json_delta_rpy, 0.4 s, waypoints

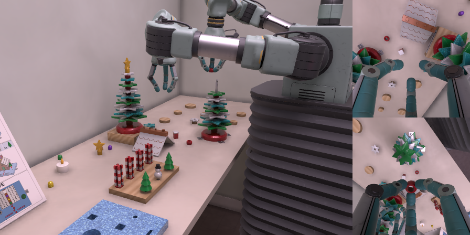R 398 36 298, 8 -6 -99, -44 90 -9, 17, tips 0 -17 147, 14 8 146, -14 7 147. L 545 139 219, 0 0 -100, 53 85 0, 34, tips 0 25 147, 21 -12 147, -22 -13 146. Base. Camera -125 1034 455, 54 -79 -30, -82 -57 1

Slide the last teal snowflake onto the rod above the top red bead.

{"right": {"position": {"x": -0.2, "y": 0.7, "z": 0.2}, "rotation": {"roll": -0.1, "pitch": 0.0, "yaw": 0.0}, "grip": 0.01, "thumb": {"thumb_x": 0.0, "thumb_y": 8.8, "thumb_z": -3.7}, "index": {"index_x": -8.3, "index_y": -6.3, "index_z": -4.8}, "middle": {"middle_x": 9.5, "middle_y": -7.4, "middle_z": -5.0}}, "left": {"position": {"x": -0.1, "y": 0.7, "z": 0.1}, "rotation": {"roll": 0.0, "pitch": -0.1, "yaw": 0.0}, "thumb": {"thumb_x": 0.0, "thumb_y": -0.1, "thumb_z": 0.0}, "index": {"index_x": -0.3, "index_y": 0.1, "index_z": 0.0}, "middle": {"middle_x": -0.3, "middle_y": -0.3, "middle_z": 0.5}}, "base": {"forward": 1.3, "left": -0.9, "turn_left": -8.1}}
